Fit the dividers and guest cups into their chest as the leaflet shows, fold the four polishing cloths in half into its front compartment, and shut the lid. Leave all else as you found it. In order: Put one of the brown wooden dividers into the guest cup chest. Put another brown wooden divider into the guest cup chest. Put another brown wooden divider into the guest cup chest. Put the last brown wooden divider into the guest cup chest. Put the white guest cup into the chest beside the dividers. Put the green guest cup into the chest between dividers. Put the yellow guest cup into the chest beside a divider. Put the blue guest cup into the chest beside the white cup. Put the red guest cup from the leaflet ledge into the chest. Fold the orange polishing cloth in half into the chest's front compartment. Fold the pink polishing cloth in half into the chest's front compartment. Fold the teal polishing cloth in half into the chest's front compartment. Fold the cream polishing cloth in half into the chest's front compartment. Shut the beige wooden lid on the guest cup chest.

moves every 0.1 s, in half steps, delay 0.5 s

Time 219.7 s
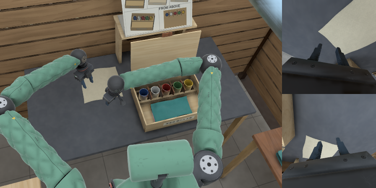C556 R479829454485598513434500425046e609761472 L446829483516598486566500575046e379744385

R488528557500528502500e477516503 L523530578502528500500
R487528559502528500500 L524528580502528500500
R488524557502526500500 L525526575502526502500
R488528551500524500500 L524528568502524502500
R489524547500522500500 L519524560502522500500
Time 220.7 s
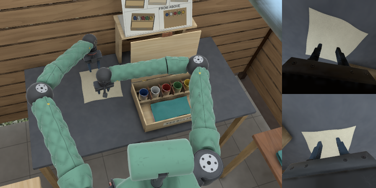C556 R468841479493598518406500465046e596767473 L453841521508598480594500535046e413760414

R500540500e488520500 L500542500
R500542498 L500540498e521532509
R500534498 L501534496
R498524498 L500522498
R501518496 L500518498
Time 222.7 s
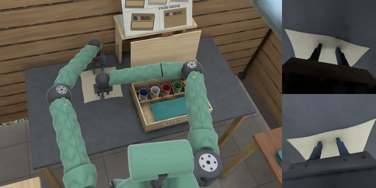C556 R467860485495598520404500474042e592777473 L455860528506598479596500526042e424774420

hold
R500504498502500500495 L501506496500500500495
hold
R500504498500500500495 L500506498500500500495
hold
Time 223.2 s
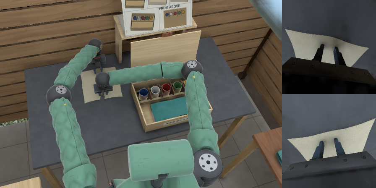C556 R467860485495598519404500474029e592777473 L455860528505598480596500526028e423773420

R500504498500500500495 L499506496500500500495
hold
R500504498500500500495 L499506496500500500495
hold
R498504498500500500497 L501506496500500500497
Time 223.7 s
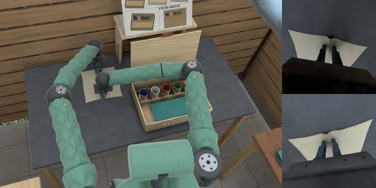C556 R467860485494598520404500474020e592777473 L455860528505598480596500526019e424773420

hold
R500504498500500500497 L500506498500500500497
hold
hold
hold
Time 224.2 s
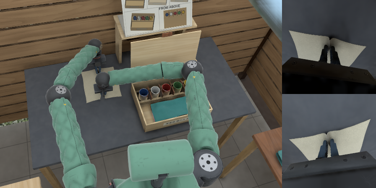C556 R467860485494598520404500474005e592777473 L455860528505598480596500526005e423773420

hold
R500504498500500498504 L501506496500500500504
hold
hold
hold
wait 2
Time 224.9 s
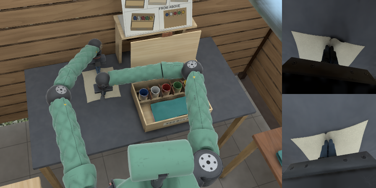C556 R467860485494598520404500474002e592777473 L455860528505598480596500526002e424773420

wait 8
R500492498500500500490 L500494498500500498490
R500480498 L500482498
R500472498 L499472496500500500500
R500470498 L501470496
R498470498 L501470496
R498470498 L500472498
R500470498 L498468498
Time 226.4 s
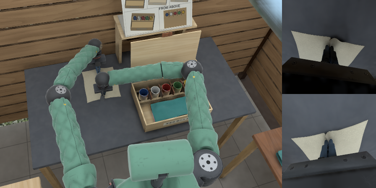C556 R467858485495598520404500474002e592776473 L455858528506598480596499526002e423773420

R500462498 L500460498
R500452498 L501450496
R498440498e496470499 L501440496
R500436498e500464498 L498436498
R500432498 L500432498e514474504
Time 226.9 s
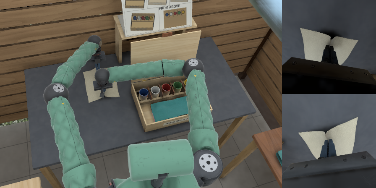C556 R467850486495598520404500474002e593772473 L455850528506598480596500526002e422768419

R500434498 L500434498e518468505
R499430496 L498428498e512468502
R504440486500496500500 L496440485500496500500e499474496
R505444479500492500500 L490446472500490500500e478474485
R510456463500484500500 L484454455500484500500
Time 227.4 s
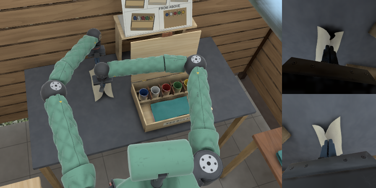C556 R467836485495598520404500474002e594764473 L455836528506598480596500526002e420761418

R511470451500478500500 L481468439500480500500
R515480442500474500500 L479478426500474500500
R515482438500472500500 L478482420498472498500
R518482436500472500500 L476482416498470498500
R515484440498472500500 L478484416498472500500e432478439
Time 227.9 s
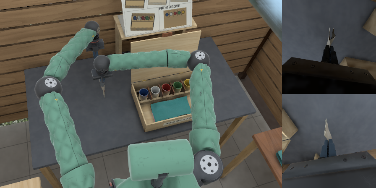C556 R468820482493598520405500468002e597755472 L454820523507598480595500532002e414749413

R517484442498470500500 L480484416500472500500e438474440
R518484446500470500500 L482484418500470500500e442476441
R523484451500472500500 L487484421500470500500e448480444
R527486457500472500500 L495486426498470500500e457484449
R534488465500470500500 L502488432498472498500e464486454
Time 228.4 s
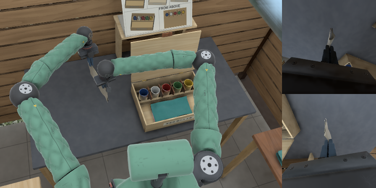C556 R472814466489598518416500446002e603753471 L448815503511598483584500554002e393741398

R537490469500470500500 L507488436498472498500
R540490474498472498500 L511490439500470500500
R542490476498472498500 L515492440500470500500
R543490480500470500500 L521490442500472500500
R545492482500470500500 L522492445498472500500e486482472
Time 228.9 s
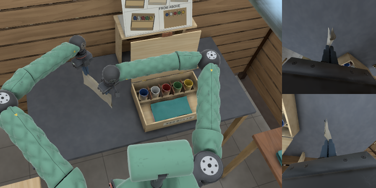C556 R478810454484598514433500426002e610752470 L445811484516598486567500574002e379734381

R546494487500472500500 L526490447500470500500
R544494486500472500500 L526492445500470500500
R544492486500470500500 L527492443500470500500
R541492486498470500500 L526492445498472500500e492480474
R540492488498472500500 L528492446500472500500e494478475
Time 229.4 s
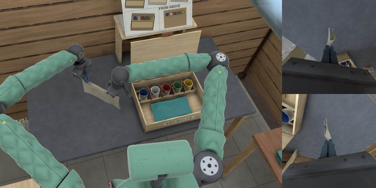C556 R489808449482598510455500411002e622753468 L449808469519598491546500589002e372729370

R538494487500472500500 L530492446500472500500e494478475
R540492488500470500500 L533492442500470500500e494480473
R538492487500470500500 L533490442500470500500e499478478
R538492487500472500500 L537492443500472500500e501476480
R540492490500472498500 L540492445500472500500e504472484
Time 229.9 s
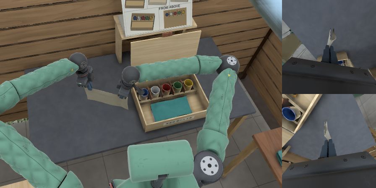C556 R500806446480598504479500402002e634755465 L456806455520598496522500598002e369724361

R550494491500470498500 L550492447498470500500e511470494
R560494493500470500500 L564492451498472500500e519466505
R579494500500476500500 L584494462500476500500e540460530
R594496508500482500500 L600496478500480500500e557458553
R603498515500488500500 L606498495500488500500e569462569
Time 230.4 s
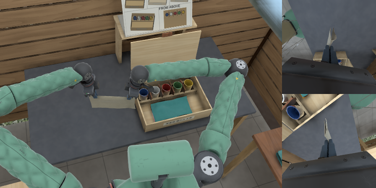C556 R510803443479598499504500400002e645756461 L465803441521598502495499600002e368717354

R604502519498492500500 L608502508500492500500e574470576
R606502520498494498500 L607502512e581474579
R605502518500494498500 L607500514500496498500e582478575
R603500517 L603500511500496498500e583480569
R603500517500496498500 L601500511500494498500
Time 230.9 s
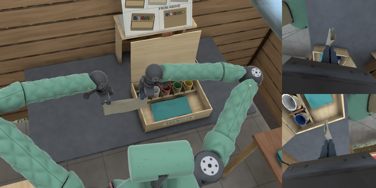C556 R530802444479598495524500403002e666760450 L487802434520598505476500597002e380706362

R597502514500496498500 L600502509
R590502509 L592504506
R578504506500498500500 L579506502502498500500e574488545
R573506501500498500500 L573506499e571486539
R571508496 L571506496e569490537
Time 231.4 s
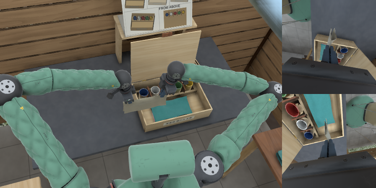C556 R558802450480598494528500404002e691764429 L515802437520598506472500596002e401699380

R572508494 L570508494e565498536
R570508494 L568508494e564500534
R564508493 L566508494e560502531
R541506496 L541506494e539504520
Le515504508
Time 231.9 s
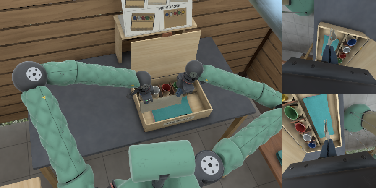C556 R579803452480598494530500405002e705768410 L537803438520598506470500595002e421695392

R498500498
L496500497
hold
hold
L500500500
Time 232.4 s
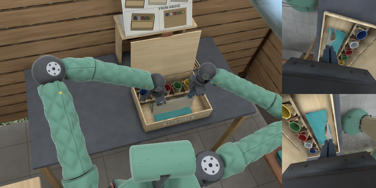C556 R592805451480598494530500405002e712770397 L550805438520598507470500595002e432695397

hold
R500500498
hold
hold
L498502498
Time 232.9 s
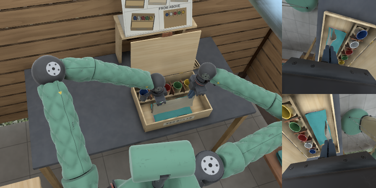C556 R592805451480598494530500404002e713770397 L550805438520598507470500596002e432695397

R511502496 L510504498
R537506495 L537506495
R552514493 L552512493
R546522493 L546522493
R529528492 L529530492
